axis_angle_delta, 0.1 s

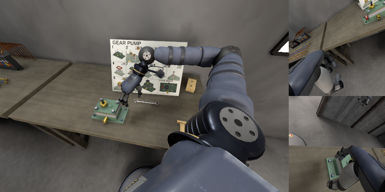R 395 -231 1015, 1 0 -100, 3 100 0, 68, tips 15 5 124, 24 88 125, 6 88 125, -10 41 66, -21 39 59. L 401 399 1099, 0 0 -100, -86 51 0, 9, tips 18 -30 107, 18 -64 108, 6 -43 74, -10 -40 66, -22 -39 60. Base. Head -42 48. Camera 109 -53 1413, 50 -45 -74, -67 -74 0

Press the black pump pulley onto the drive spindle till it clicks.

right position: -4.1 -3.3 -0.9; rotation: 0.13 0.15 0.98 2.6; gripper: 6.8; thumb: 0.0 0.0 0.0; index: 0.0 0.0 0.0; middle: 0.0 0.1 0.0; ring: 0.0 0.0 0.0; little: 0.0 0.0 0.0
left position: 0.0 0.0 0.0; rotation: 0.48 -0.83 0.27 0.1; gripper: 0.9; thumb: 0.0 0.0 0.0; index: 0.0 0.0 -0.1; middle: 0.1 0.0 0.0; ring: 0.0 0.0 0.0; little: 0.0 0.0 0.0
